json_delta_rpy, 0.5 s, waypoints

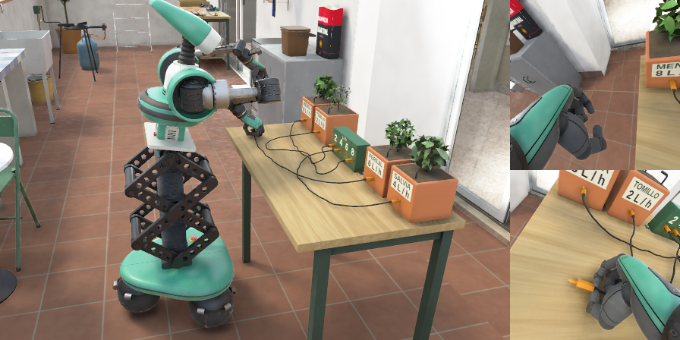R 390 124 -4, 6 20 -98, 94 -34 -1, 0, tips 18 36 105, 21 54 106, 7 43 73, -10 40 65, -22 39 58. L 477 327 192, 11 -17 -98, -82 -57 1, 12, tips 18 -28 107, 17 -66 108, 7 -43 75, -10 -40 66, -21 -39 59. Base. Camera -160 -1827 758, 25 87 -42, 96 -27 1

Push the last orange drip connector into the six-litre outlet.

{"right": {"position": {"x": 15.4, "y": -54.9, "z": 50.7}, "rotation": {"roll": -0.1, "pitch": 0.0, "yaw": -14.8}, "thumb": {"thumb_x": 1.5, "thumb_y": 11.4, "thumb_z": -5.2}, "index": {"index_x": 0.4, "index_y": -11.6, "index_z": -5.9}, "middle": {"middle_x": 0.0, "middle_y": 0.1, "middle_z": -5.9}, "ring": {"ring_x": 0.1, "ring_y": 0.0, "ring_z": -5.5}, "little": {"little_x": 0.9, "little_y": 0.8, "little_z": -4.0}}, "left": {"position": {"x": 0.0, "y": 0.0, "z": 0.3}, "grip": 0.13, "thumb": {"thumb_x": 0.1, "thumb_y": 0.8, "thumb_z": -0.7}, "index": {"index_x": -0.3, "index_y": -0.1, "index_z": 0.7}, "middle": {"middle_x": 0.0, "middle_y": -0.2, "middle_z": -0.5}, "little": {"little_x": -0.5, "little_y": 0.1, "little_z": 0.1}}, "base": {"forward": 0.0, "left": 0.1, "turn_left": 0.0}}
